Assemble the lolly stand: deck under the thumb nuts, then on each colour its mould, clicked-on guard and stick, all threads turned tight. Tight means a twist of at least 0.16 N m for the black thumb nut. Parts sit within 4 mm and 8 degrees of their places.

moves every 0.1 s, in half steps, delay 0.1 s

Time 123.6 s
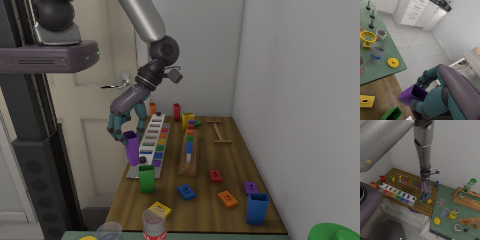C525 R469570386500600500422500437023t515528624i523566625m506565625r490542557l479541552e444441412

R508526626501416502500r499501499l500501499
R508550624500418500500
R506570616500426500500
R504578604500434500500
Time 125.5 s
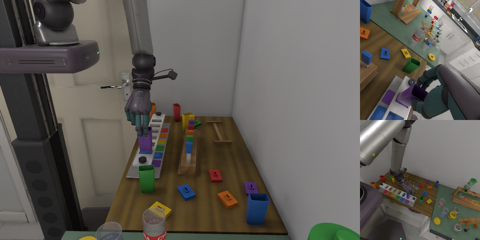C525 R471589420500600500493500400023t515528624i523566625m506565625r490542556l478542551e465452427

R498514501499496503500
R497516499
R497512499
hold
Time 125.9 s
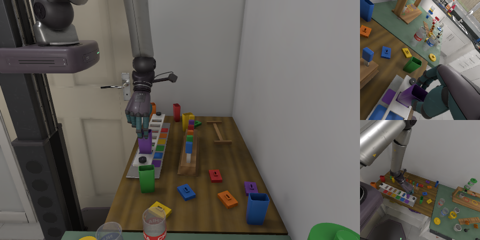C525 R471591420498600499495499400023t515528624i523566625m506565625r490542556l478542551e466454427

Rt500512497r500501500
hold
hold
hold
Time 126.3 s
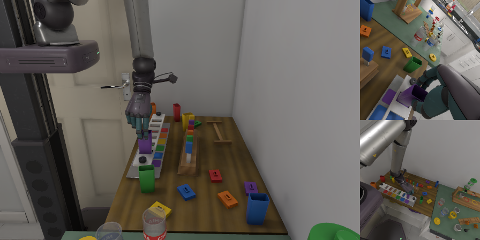C525 R471592420498600499495499400023t515528624i523566625m506566625r490543556l478542550e466455427

hold
R496500501
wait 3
R498512501e506516493
R498526501e514530492
R498542501e522546491
R499548498
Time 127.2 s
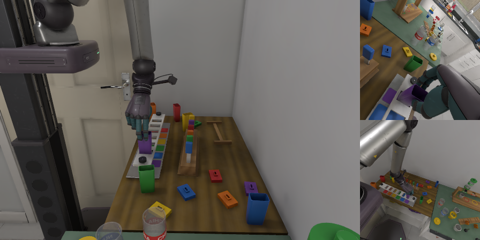C525 R471594420498600499495499400023t515528624i523566625m506566625r490543556l478542550e467458426

R497544499
R497534499
hold
hold
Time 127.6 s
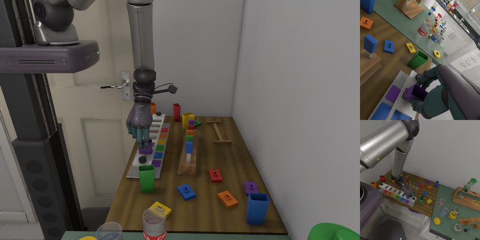C525 R471602420498600499495499400023t515528624i523566625m506566625r490543556l478542550e472466425

R498500501
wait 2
Rt500506499i500497500m500497499
R497498499t501500500i500499500m500499500
Rt500498500i500502500m500502500
R498494501t500496500i500504500m500504500
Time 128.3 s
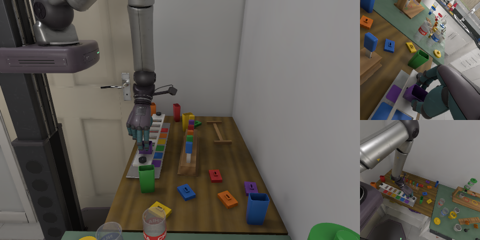C525 R471602420498600499495499400024t515527624i524566625m506566625r490543556l478542550e472466426

R498476501
R503458497500496500500t500499500i500501500m500502500r500499501l500500501
R522450480500482500500t500488500i500512500m500513500r500498503l500498504
R546456463500464500500t500487500i500513500m500513500r500497505l501497504
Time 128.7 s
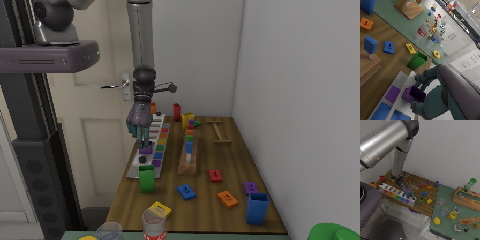C525 R471599420498600499496499400031t515523624i524569625m506570625r490543556l478542551e470463426

R568468443500442500500i500511500m500511500r500499506l500499504
R580480435499426498500i500505500l501500502
R581488434501418497500r500501504l501500502e466482457
R580492436501416497500r500500502l501500502e461490444
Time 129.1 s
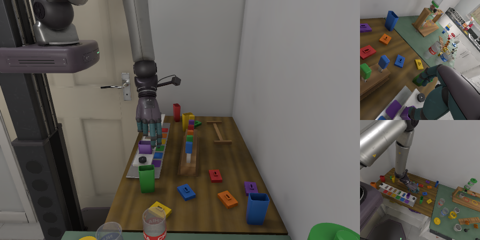C525 R484592410499600499532499405057t515511624i524583625m506583625r490541563l478540556e464454422

R577494438502414499500r500500502e456498431
R577494438499414498500l500500502e450504421
R577496438501414497500r500499501e441514409
R579498437501414497500r500499501e429530395
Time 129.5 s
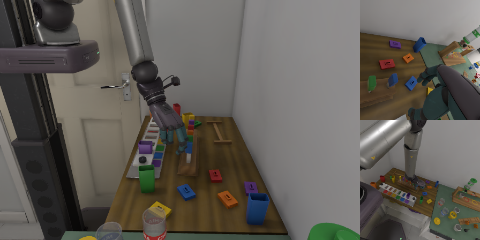C525 R499592399499600499576500435058t515510624i524583625m506583625r490541565l479540558e455454410

R585500430502416499500l500500501e416550383
R591500426502420499500
R599500414499438498500
R606500407499460498500
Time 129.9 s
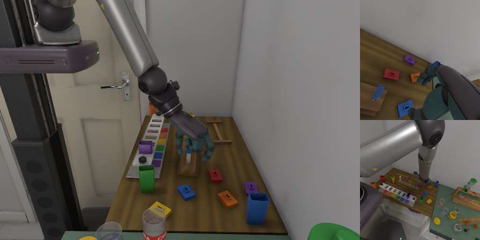C525 R512592389499600500597501475058t515510624i524583625m506583625r490540566l478539559e445461395

R612502407
R615506410501494497500
R614512413
R605516418
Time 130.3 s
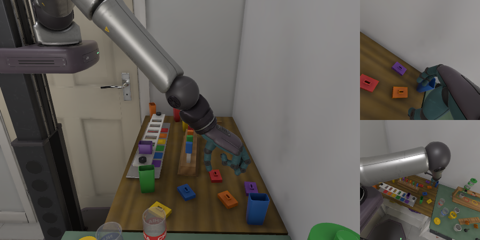C525 R535593370499600500600501493058t515510624i524583625m506583625r490540566l478540559e444485385

R583520438
R556522457
R529516480
R510508494
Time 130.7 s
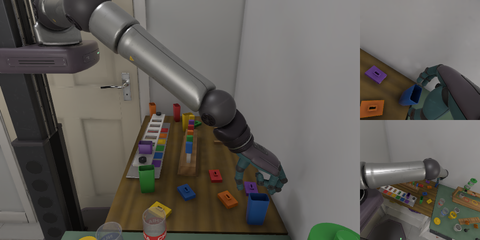C525 R549597359499600500600501493058t515510624i524583625m506583625r490540566l478540559e452502389

hold
hold
hold
hold
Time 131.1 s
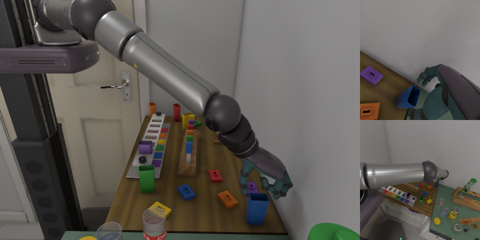C525 R550598358500600500600500493058t515510624i524583625m506583625r490540566l478540559e452502390

hold
R497496503
R497496503
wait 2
R499510503
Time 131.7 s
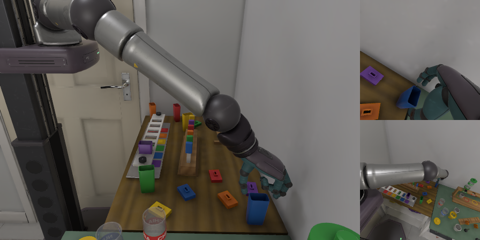C525 R550597359500600500600500493058t515510624i524583625m506583625r490540566l478540559e452502390

R501524502500498500500
R499532503
R499530503
R499520503
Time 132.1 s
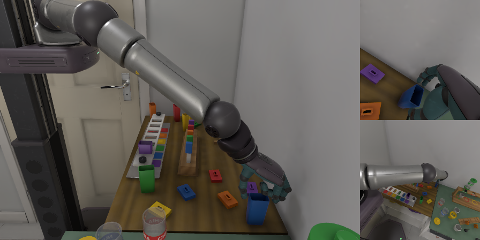C525 R550602359500600500600500494058t515510624i524583625m506583625r490540566l478540559e453507391

R499510503t500507500i500494500m500494500
Rt500503500i500499500m500499500
Rt500507500i500497500m500497500r500500499l501500499
Ri500495500m500495500r500501500l501500500
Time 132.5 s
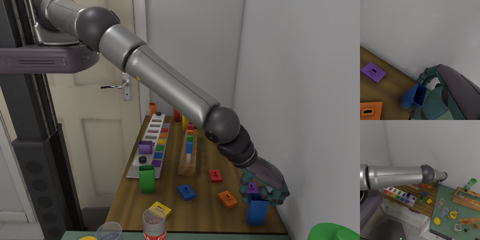C525 R550604359500600500600500494051t515514624i524580625m506581625r490540566l478540559e453509391

Ri500495500m500495500r500500501
Rt500503500i500495500m500495500r500500501
Rt500499500i500495500m500495500
Rt500504500i500498500m500498500r500500499
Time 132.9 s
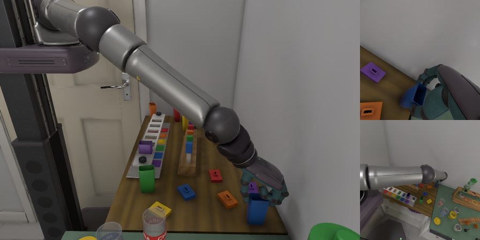C525 R550604359500600500600500494043t515517624i524576626m506576625r490540566l479540559e453509391

Rt501510499i500497499m500497499r500500497l500500498
Rt501517497i499495499m500496498
R499494503t501515497m500495498r500500497l500500497
R497476503t501515497i499492499m500492498r500500497
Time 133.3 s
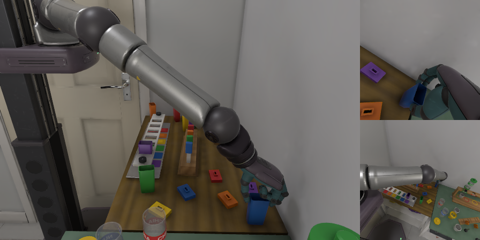C525 R550604359500600500600500494041t515520624i523575625m506576625r490540564l479540557e453509391

R494448507t501513498r500500497l501501498
R481414518i500491499r500500497l501501498
R464390535r500500497l500501498
R440384556
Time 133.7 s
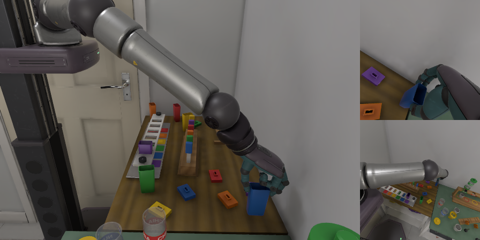C525 R548591361500600500600500494041t515519624i524574626m506575625r490540560l479541554e450493388

R420394574t501515497r500501497l500500498
R406414588
R399430598l500501498
R394446602
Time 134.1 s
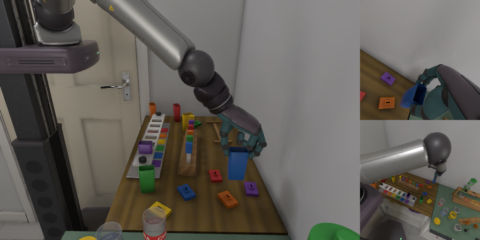C525 R533575375501600499600499493041t515519624i524574626m506575625r490541557l479541552e439465389

R391458605r499501499
R390470608
R388478610
R388486610r500502499
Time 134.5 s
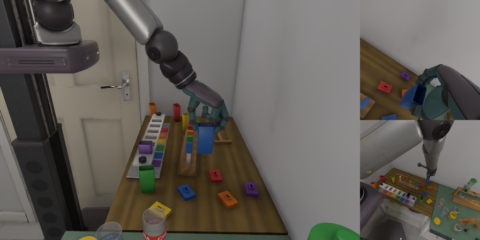C525 R513568394501600499600499493041t515519624i524574626m506575625r490542556l478542551e432447396

R388496608
R388506608
R387516606
R389528606
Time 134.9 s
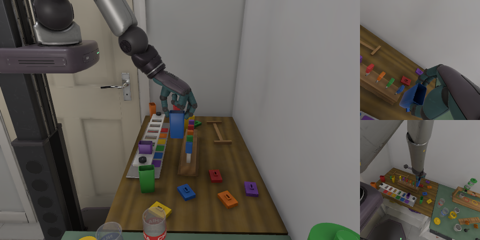C525 R496568411501600499600499493041t515519624i524574626m506575625r490543556l478542551e429439403

R394542602
R403562592
R417578578
R443580552e568596459
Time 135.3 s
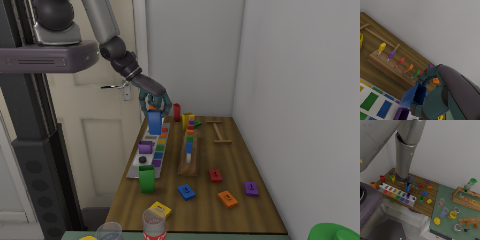C525 R478577428500600500600500493041t515519624i524574626m506575625r490543556l478542551e435440405

R468570528
R487544511
R495520504500498500500
hold
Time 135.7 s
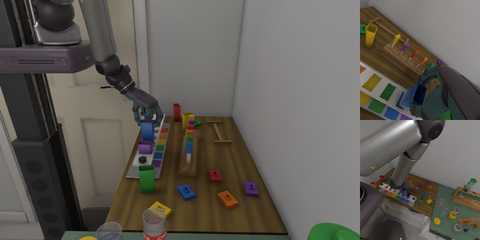C525 R472588434500600500600500494041t515519624i524574626m506575625r490543556l478542551e445456399

hold
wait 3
R497498499
R499498498
hold
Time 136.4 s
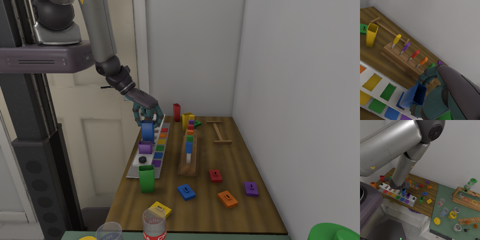C525 R472588434500600500600500494041t515519624i524574626m506575625r490543556l478542551e445456399

hold
hold
R498504501500502500500
R496510501500504500500
R496516501t502515498m500494499
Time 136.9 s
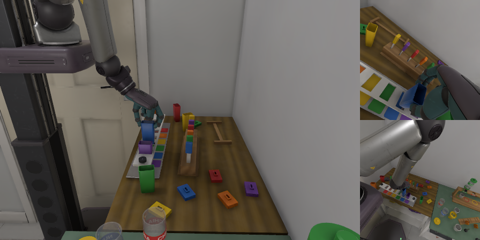C525 R472589433500600500600500494041t515519624i524574626m506575625r490543556l478542551e445456399

R496516501
R496512501
hold
hold
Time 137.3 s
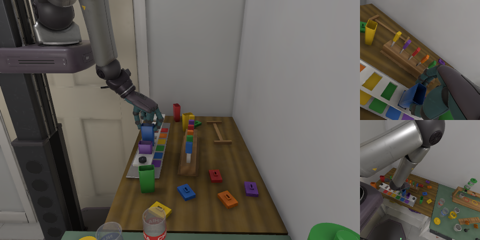C525 R472592433500600500600500493041t515519625i524575626m506575625r490543556l478542551e447459397

hold
R498512501
R498526501
R498542501
R498548501
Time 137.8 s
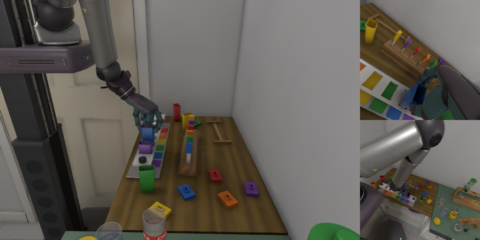C525 R472594434500600500600500493041t516519625i524575626m506575625r490543556l478542551e448462397

R498544501
R498534501
R498518501
hold
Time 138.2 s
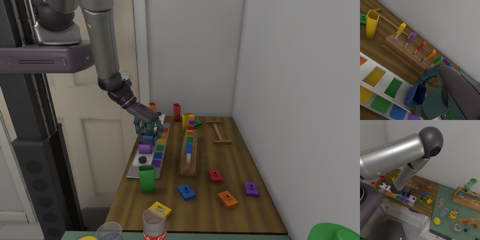C525 R472602434500600500600500493041t516519625i524575626m506575625r490543556l478542551e452472395

hold
Rt501511498i499494499m500495499
R497498499t500504500i500498500m500498500
Rt500499500i500501500m500501500
R498494501t500497500i500503500m500503500
R498480501t500495500i500505500m500505500e489478498
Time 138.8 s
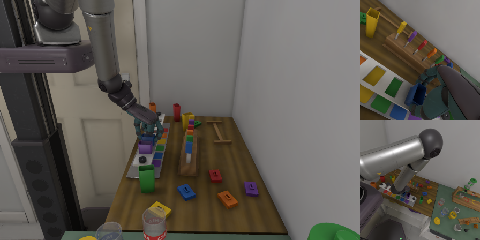C525 R472602433500600500600500493044t515517625i524576626m507576626r490543556l478542551e451471395

R499462496t500499500i500502500m500502500r500499502l500499501
R499448477494494500500t500494500i500506500m500506500r500498503l500498504
R502448450487488501500m500504500r500497504l500499503
R506460416477478501500r500499505
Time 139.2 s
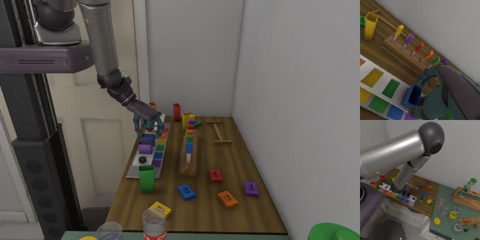C525 R472597432500600499600500493051t515514625i524580626m507580626r490542558l478541553e449465395

R508476389470472499500t500499500l501498503
R510490372469472497500r500500502l501498503
R510500365473476498500r500500502l501499503e448488471
R508508368484486498500r500500502
